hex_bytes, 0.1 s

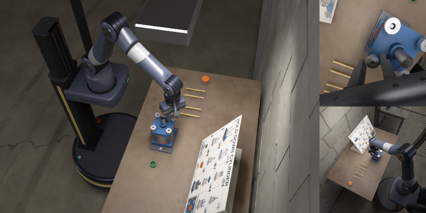R 0 1200 878, -1 100 0, -89 -1 -46, 32. Base. Camera 1345, -4 78 62, 100 5 0

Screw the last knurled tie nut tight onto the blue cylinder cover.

7FB7FB8077FE7FD7EED23800800800
